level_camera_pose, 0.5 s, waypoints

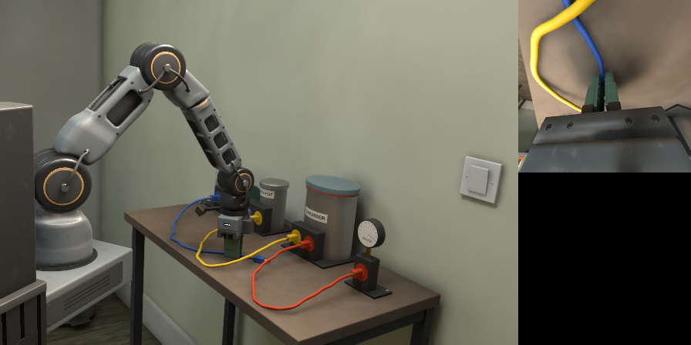R -26 516 1288, 4 100 -2, 31 1 95, 6. Base. Camera 530, 2 23 97, 100 -8 0
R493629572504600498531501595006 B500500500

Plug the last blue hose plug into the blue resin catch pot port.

R488629584504600499518501598004
